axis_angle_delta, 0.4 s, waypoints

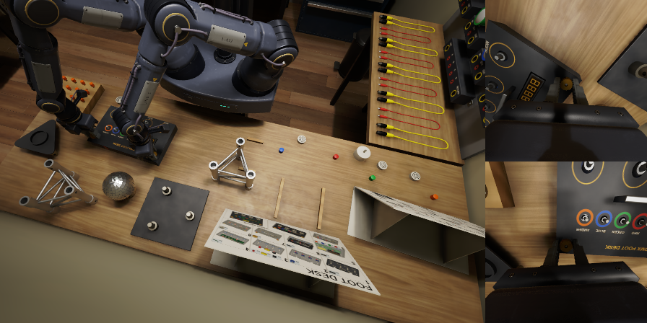R 389 -424 51, 0 0 -100, -10 99 0, 26. L 402 -164 53, 0 0 -100, 90 44 0, 23. Base. Camera 688 239 858, -39 -7 -92, -26 97 3

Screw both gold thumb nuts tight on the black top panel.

right position: 0.0 0.0 0.0; rotation: -0.08 -0.09 0.99 3.5; gripper: 3.4
left position: 0.0 0.1 -0.1; rotation: 0.02 0.01 -1.00 4.0; gripper: 0.0
base: 0.0 0.0 0.0
